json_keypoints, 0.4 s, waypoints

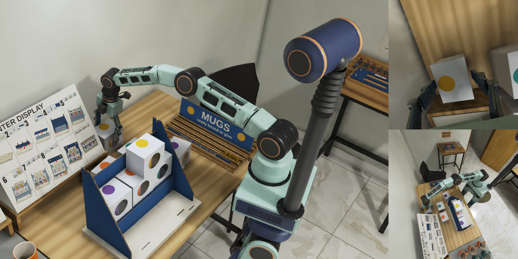R 746 -96 64, 13 -2 -99, -96 24 -13, 100. Base. Camera -105 1217 1388, 25 -72 -64, -91 -40 9
{"arm": {"points": [730.9, -94.0, 182.5, 803.9, -110.8, 71.2, 688.4, -81.4, 55.9]}, "base": [0.0, 0.0, 0.000]}

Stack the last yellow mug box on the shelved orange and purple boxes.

{"arm": {"points": [730.9, -94.0, 182.7, 795.7, -108.7, 70.2, 696.6, -83.5, 57.1]}, "base": [0.1, 0.0, 0.000]}
